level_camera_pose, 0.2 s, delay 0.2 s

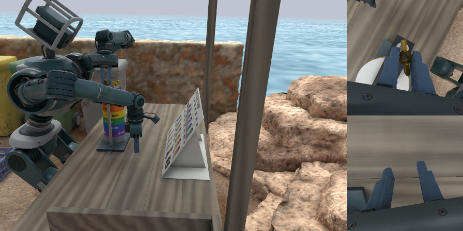R -145 529 970, 0 100 1, 15 1 -99, 33. L -290 287 1119, 10 87 -49, -98 -1 -22, 17. Base. Camera 613, 1 37 93, 100 -2 0
R464632492500600501515501401033 L427572530510587451402499478017 B500500500

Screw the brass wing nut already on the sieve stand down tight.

L429576526510587451402499478000
